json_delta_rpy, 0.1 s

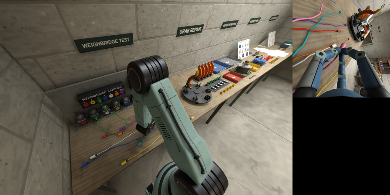R 368 -188 955, 31 -85 -42, -75 -49 45, 2, tips 0 -10 147, 6 3 146, -8 7 147. Base. Camera 40 167 1567, 62 -38 -69, -52 -85 0

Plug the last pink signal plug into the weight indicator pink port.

{"arm": {"position": {"x": 18.3, "y": 1.3, "z": 7.9}, "rotation": {"roll": -0.2, "pitch": -0.1, "yaw": 4.2}, "grip": 0.00}}
